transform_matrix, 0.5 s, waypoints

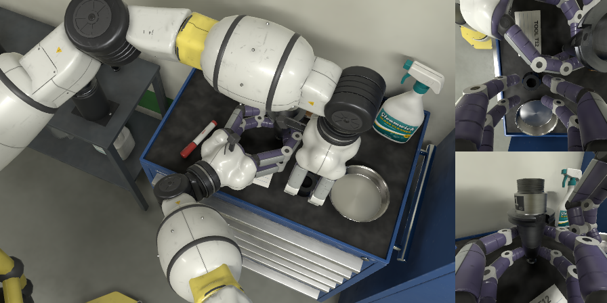R 816 320 1035, 93 34 -16, 35 -94 0, 53, tips 30 -38 235, 29 40 234, -29 31 233, -29 -29 232. L 827 165 1052, -4 4 -100, 71 71 0, 54, tips 29 39 235, 29 -40 234, -29 -40 234, -29 40 235. Camera 512 -135 1987, 14 41 -90, 94 -35 -1
right matrix: 0.151 0.346 0.926 0.816 0.058 -0.938 0.341 0.320 0.987 0.002 -0.162 1.035; gripper: 0.053; thumb: 0.030 -0.038 0.235; index: 0.029 0.040 0.234; middle: -0.029 0.031 0.233; ring: -0.029 -0.029 0.232
left matrix: -0.708 0.705 -0.041 0.827 0.704 0.709 0.041 0.165 0.058 0.001 -0.998 1.052; gripper: 0.054; thumb: 0.029 0.039 0.235; index: 0.029 -0.040 0.234; middle: -0.029 -0.040 0.234; ring: -0.029 0.040 0.235

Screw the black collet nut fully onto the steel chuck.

right matrix: 0.146 0.345 0.927 0.816 0.056 -0.938 0.341 0.319 0.988 0.002 -0.156 1.036; gripper: 0.038; thumb: 0.029 -0.009 0.224; index: 0.029 -0.003 0.217; middle: -0.029 0.002 0.221; ring: -0.029 -0.001 0.221
left matrix: -0.707 0.707 -0.041 0.825 0.706 0.708 0.037 0.167 0.055 -0.003 -0.999 0.990; thumb: 0.029 0.040 0.234; ring: -0.029 0.040 0.234
